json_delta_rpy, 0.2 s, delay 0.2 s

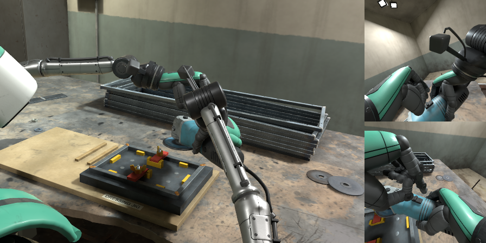R 650 -140 161, 19 47 -86, 92 -38 -1, 41, tips 17 18 124, 20 77 126, 4 70 125, -12 66 121, -27 87 110. L 659 -128 245, 16 -62 -77, -60 55 -57, 0, tips 21 -44 80, 17 -48 125, 6 -44 74, -10 -40 66, -23 -38 60. Base. Camera 6 -509 500, 77 53 -35, 59 -80 7

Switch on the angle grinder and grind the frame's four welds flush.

{"right": {"position": {"x": 0.3, "y": 0.5, "z": 0.1}, "grip": 0.27}, "left": {"position": {"x": 0.0, "y": 2.8, "z": -12.0}, "rotation": {"roll": -0.7, "pitch": 1.1, "yaw": -0.9}}}
